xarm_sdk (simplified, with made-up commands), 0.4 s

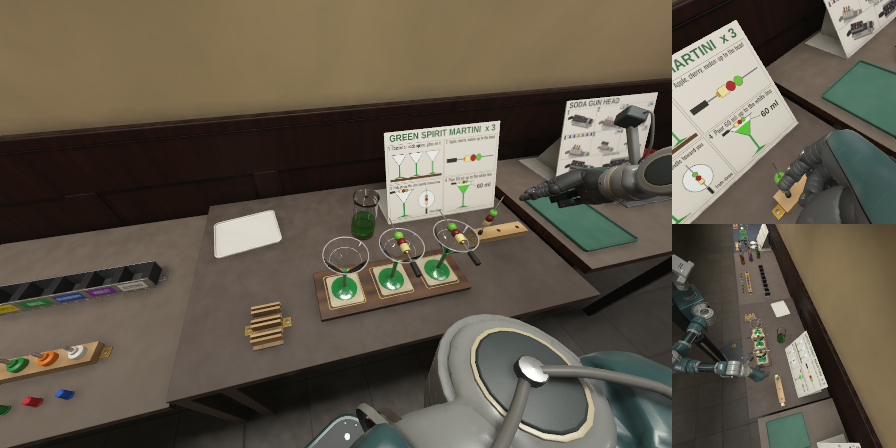R 180 -669 1075, 65 23 -73, 8 -97 -24, 21, tips 15 22 124, 15 72 125, 6 44 74, -10 40 66, -22 39 59. Base. Head -38 46. Camera 112 -55 1419, 55 -42 -72, -61 -79 0
arm.set_servo_cartesian([179.7, -669.3, 1075.3, -162.0, -40.3, -6.9])
arm.set_gripper_position(190)
arm.move_thumb(14.9, 21.6, 124.3)
arm.move_index(15.4, 72.4, 125.1)
arm.move_middle(6.4, 43.7, 74.3)
arm.move_ring(-9.8, 40.3, 65.8)
arm.move_little(-21.6, 39.2, 59.2)
base.move(0.0, 0.0, 0.0)
head.move(-37.8, 45.7)

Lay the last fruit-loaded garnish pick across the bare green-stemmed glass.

arm.set_servo_cartesian([157.6, -726.3, 1030.9, -164.6, -56.5, -0.3])
arm.move_thumb(15.0, 21.5, 124.3)
arm.move_index(15.4, 72.5, 125.1)
arm.move_middle(6.4, 43.8, 74.3)
arm.move_ring(-9.8, 40.2, 65.9)
arm.move_little(-21.4, 39.3, 59.3)
head.move(-37.6, 45.8)
